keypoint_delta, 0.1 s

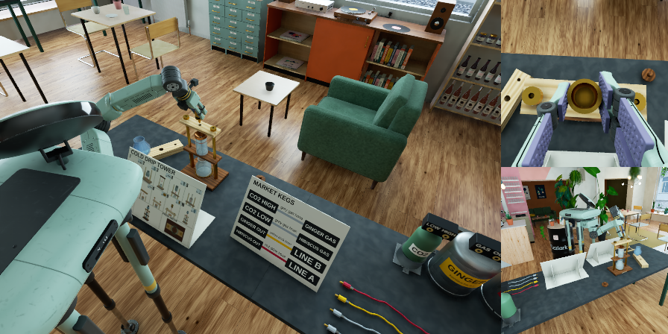R -194 677 1039, 26 85 47, 88 0 -48, 33. Base. Camera 1073, 3 69 72, 100 -5 0

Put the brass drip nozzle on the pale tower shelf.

R500502500528500485472500515 B500500500
